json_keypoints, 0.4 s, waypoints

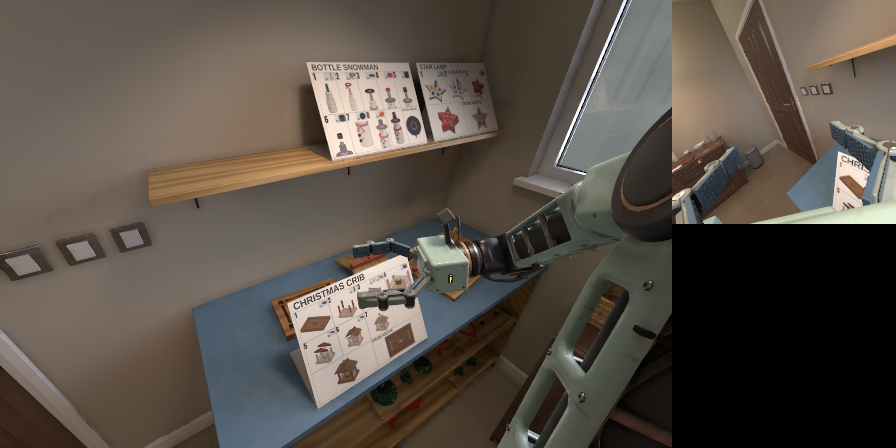R 380 50 474, 10 98 -15, 99 -12 -11, 138. Base. Head -6 31. Camera 10 125 800, 86 -9 -51, -11 -99 0
{"arm": {"points": [368.4, -67.6, 492.4, 302.2, 59.5, 482.7, 458.3, 41.3, 465.8]}, "base": [0.0, 0.0, 0.000], "head": [-0.107, 0.534]}

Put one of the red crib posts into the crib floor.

{"base": [31.7, -68.8, 0.063]}
